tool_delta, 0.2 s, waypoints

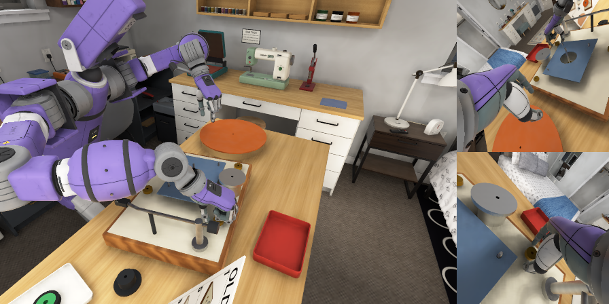R -7 492 410, 0 100 0, 100 0 0, 28, tips 15 17 124, 15 77 125, 6 44 74, -10 41 65. L -61 371 770, 0 100 0, -65 0 76, 28, tips 15 -17 124, 15 -77 125, 7 -43 74, -10 -40 66. Base. Camera 1423, 2 56 83, 100 -3 0

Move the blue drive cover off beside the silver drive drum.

R500500498500500500499t500500500i500500500m500500500r500500500 L500500500500500500499t500500500i500501500m500500500r500500500 B500500500
